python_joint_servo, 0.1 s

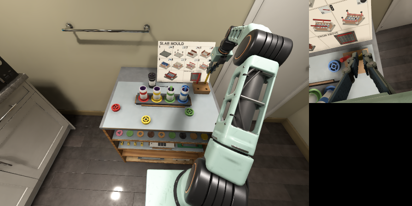R joints 26 53 10 57 -2 53 -21, 720 -233 166, 31 1 -95, 2 -100 0, 13. Torso joints 394. Base. Camera -4 136 685, 64 1 -77, 2 -100 0
arm.servo_j([0.458, 0.928, 0.182, 0.997, -0.033, 0.932, -0.372])
arm.gripper.move(0.013)
torso.move(0.394)
base.move(0.000, 0.000, 0.000)

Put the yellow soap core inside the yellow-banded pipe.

arm.servo_j([0.451, 0.875, 0.182, 0.964, -0.029, 1.016, -0.361])
arm.gripper.move(0.010)
